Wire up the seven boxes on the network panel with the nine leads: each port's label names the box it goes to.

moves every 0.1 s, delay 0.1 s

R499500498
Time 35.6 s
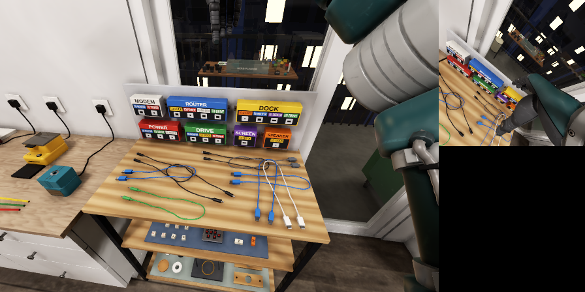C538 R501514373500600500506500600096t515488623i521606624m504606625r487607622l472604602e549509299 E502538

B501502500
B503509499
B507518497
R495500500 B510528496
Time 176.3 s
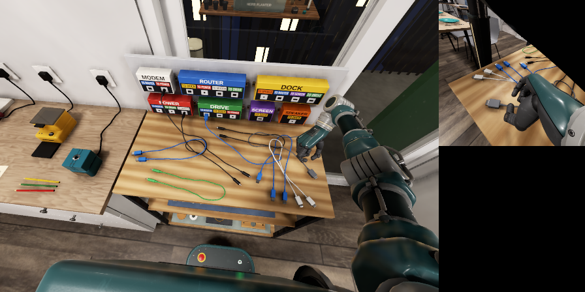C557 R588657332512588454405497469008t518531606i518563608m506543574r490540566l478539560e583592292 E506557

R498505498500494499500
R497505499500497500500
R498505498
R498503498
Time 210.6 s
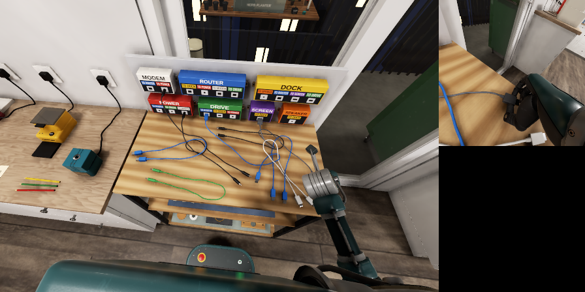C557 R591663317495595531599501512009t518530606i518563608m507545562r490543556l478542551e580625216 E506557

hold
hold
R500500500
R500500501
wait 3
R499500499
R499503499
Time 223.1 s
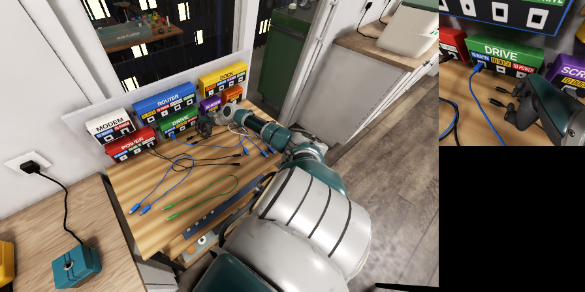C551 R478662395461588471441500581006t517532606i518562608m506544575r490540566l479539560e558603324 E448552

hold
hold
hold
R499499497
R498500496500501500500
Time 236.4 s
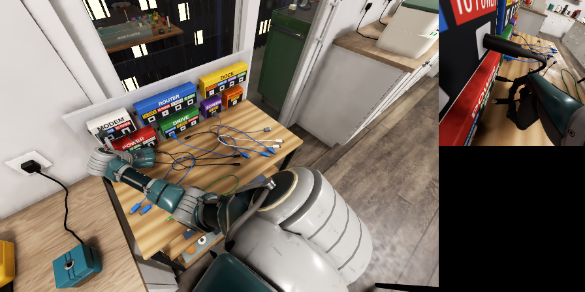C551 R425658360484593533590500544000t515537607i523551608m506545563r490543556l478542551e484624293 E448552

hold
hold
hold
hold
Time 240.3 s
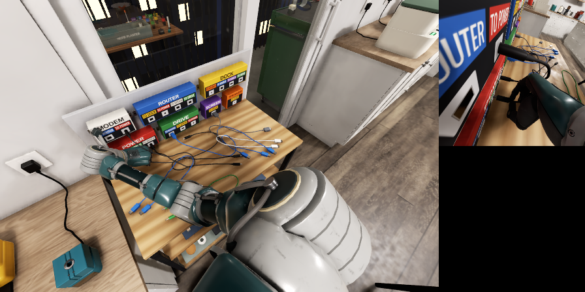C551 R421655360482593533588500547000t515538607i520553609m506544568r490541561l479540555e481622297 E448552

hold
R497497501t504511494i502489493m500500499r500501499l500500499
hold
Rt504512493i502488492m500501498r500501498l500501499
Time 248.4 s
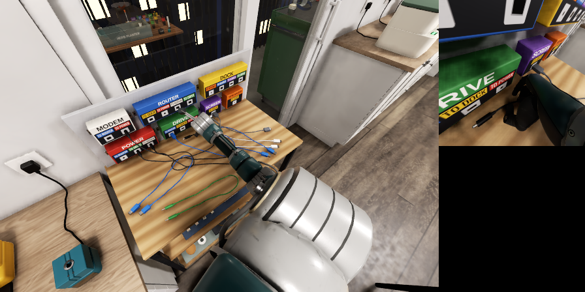C551 R477664405465592515543501590012t517528606i517566608m507543574r490540566l479539559e536626309 E448552

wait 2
R500500499
R500502499
R500504499
R500505498
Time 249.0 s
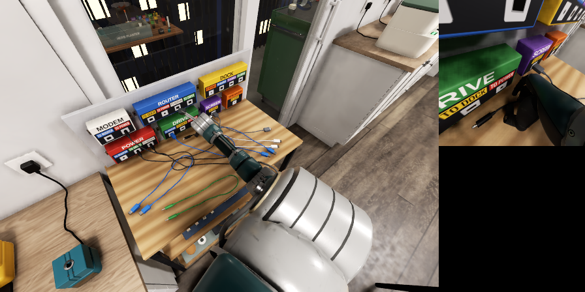C551 R477665405465592515543501590012t517528606i517566608m507543574r490540566l479539559e535626309 E448552

R500505498
R500505498
R500504499
R500504499
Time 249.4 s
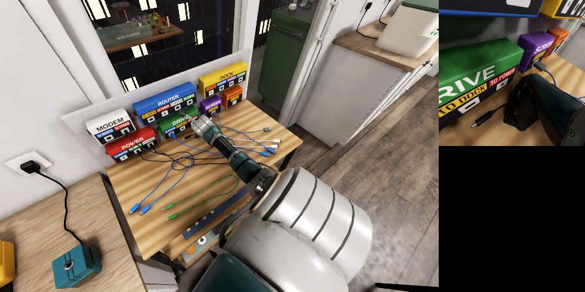C551 R477668405465592515543501590012t517528606i517566608m507543574r490540566l479539559e535626309 E448552

R500503499
R500503498
R500504498
R500499499
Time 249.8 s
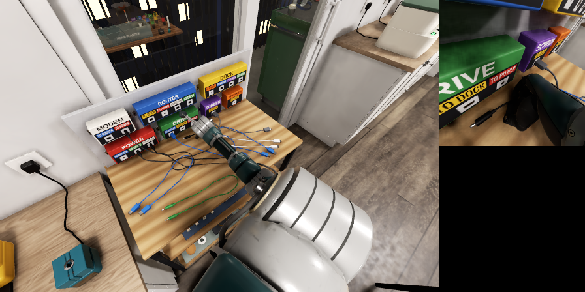C551 R477669406465592516543501590012t517528606i517566607m507543574r490540566l479539559e535626309 E448552

Ri500500501r500500501
hold
R500499498
hold
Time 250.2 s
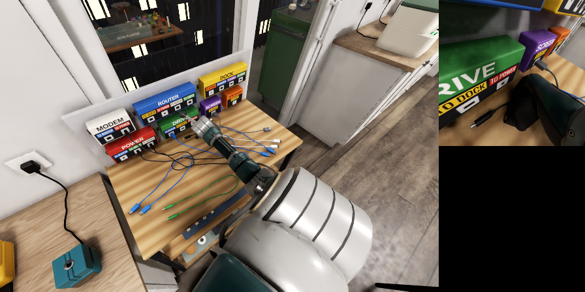C551 R477669406465592516543501590012t517528606i517566608m507543574r490540566l479539559e535626309 E448552

hold
R500500498
R500501498
R500502499i500499500
R500503499
R500504498r500500499
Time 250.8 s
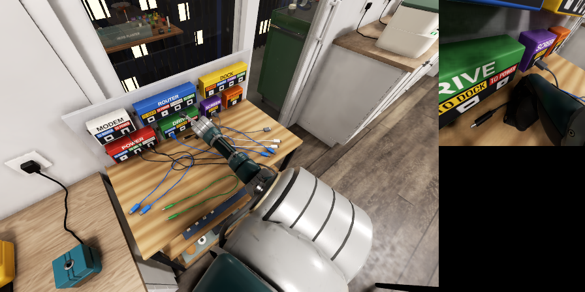C551 R477669406465592516543501590012t517528606i518565607m507543574r490540567l479539559e534626309 E448552

R500506498
R500507498
R500499498500500500500i499501501
hold
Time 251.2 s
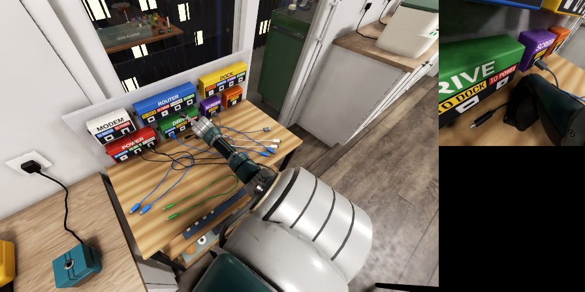C551 R477669406465592516543500590011t517528606i518565607m507543574r490540566l479539559e534626309 E448552

Rr499500500
hold
hold
hold
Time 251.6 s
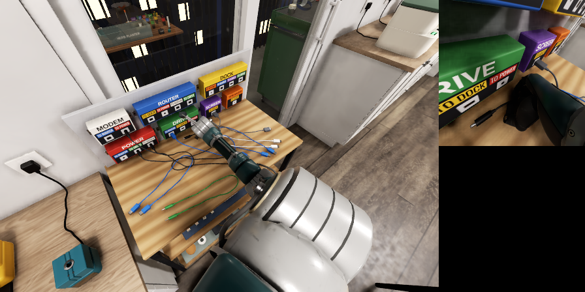C551 R477669406465592516543500590012t517528606i517566608m507543574r490540566l479539559e535626308 E448552

R502500493499498500500
R504499487499496500500r501500500
R505499484499491500500
R504499485499486500500
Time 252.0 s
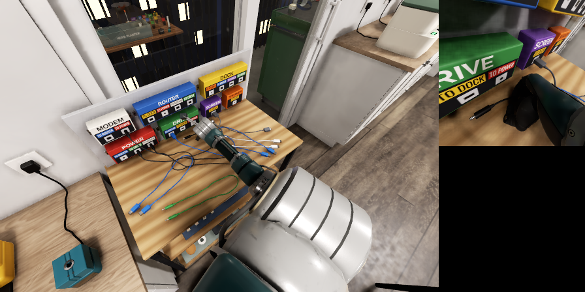C551 R478669402465593514539501592012t517528606i517566608m507543574r490540566l479539559e537627307 E448552

R503499486499484501500
R501499485499484501500
R499499485499484500500
R498499487499485500500
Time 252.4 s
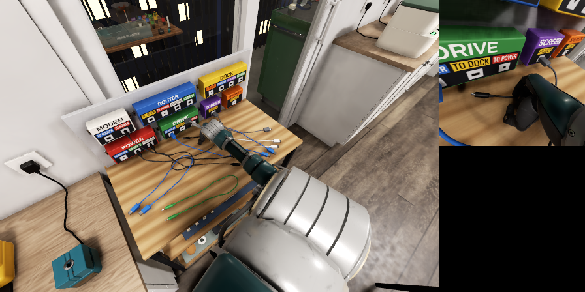C551 R478669395463593502513503599012t517528606i517566608m507543574r490540566l479539559e549624306 E448552

R498500490500490500500
R499500493500495500500
R499499495
R499499497
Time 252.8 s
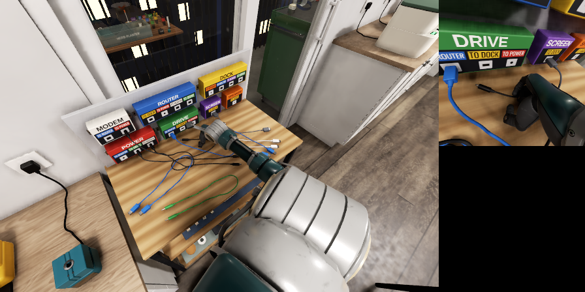C551 R478669392463593498503503600012t517528606i517567608m507543574r490540566l479539559e552622307 E448552

hold
hold
Ri500499500
hold
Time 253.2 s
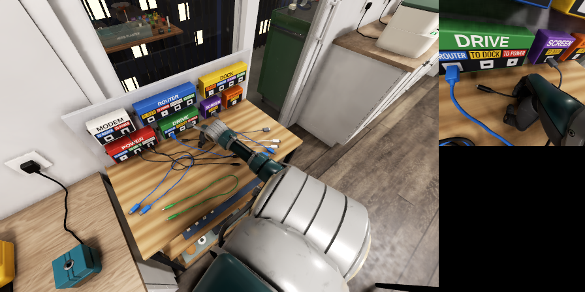C551 R477669392463593498503503600012t517528606i517566608m507543574r490540566l479539559e552622307 E448552

R499500499t500502501i500497500
R495500499500499501500t500502500i500498499m500500499
R489499499501498502500t501505498i501495497m500500498r500500498l500500499
R486499499501498502500t501509496i502492496m500500497r500500497l500500497
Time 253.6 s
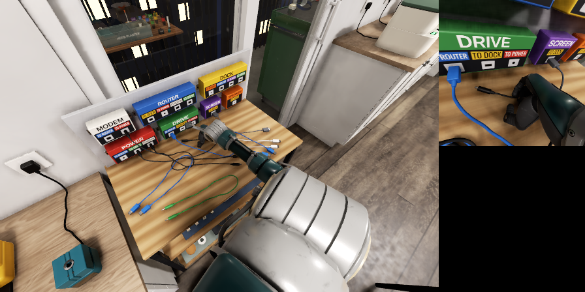C551 R475669392461592498502503600008t517531606i518563607m507543573r491540565l479539559e551623307 E448552

R486499499501499503500t501510496i502491496m500500497e493500504
R486499499501499503500i501493498m500500497r500500497l501500497
R487499500501498502500t499494504i498506504m500500502r500500502l500500502
R487499499501498502500t499491504m500500502
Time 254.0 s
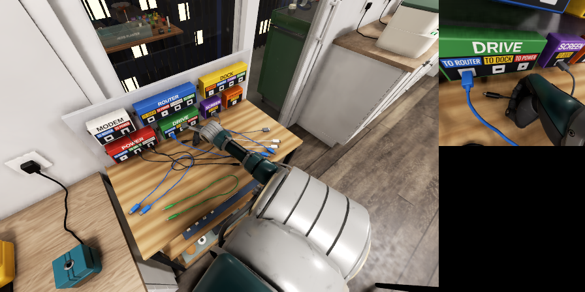C551 R469669392458591498499502600000t518538603i519556605m507543571r491540563l479539556e548623308 E448552

R487499499501499502500
R490500499501499502500i499504502m500500502r499500502l500500502
R493501499
R496501499i499503501
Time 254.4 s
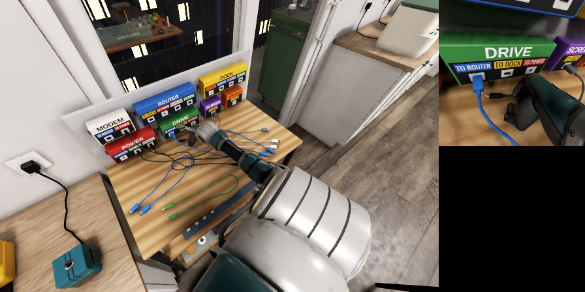C551 R465669393456590499498500600007t517531606i518562607m507543574r490540566l479539560e545624309 E448552

Ri499503502
hold
hold
hold
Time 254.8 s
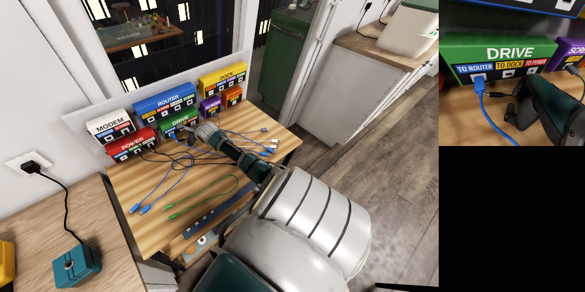C551 R464669393456590499498500600008t517531606i518563607m507543574r490540566l479539560e544624309 E448552

hold
R499497499500502499500t500496500i499507502
R500494499500505498500i499508502
R500494500500509497500i499507501
